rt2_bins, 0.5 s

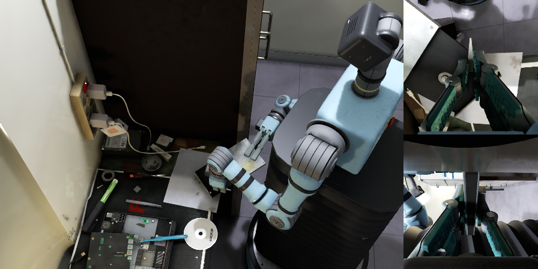R 285 45 742, -1 99 -14, 4 -14 -99, 11. L 311 204 738, 6 -13 -99, -29 95 -14, 7. Camera -108 881 2258, 32 -45 -83, -82 -57 -2

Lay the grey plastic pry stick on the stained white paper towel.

0 128 128 128 128 128 128 255 136 125 138 130 123 127 239
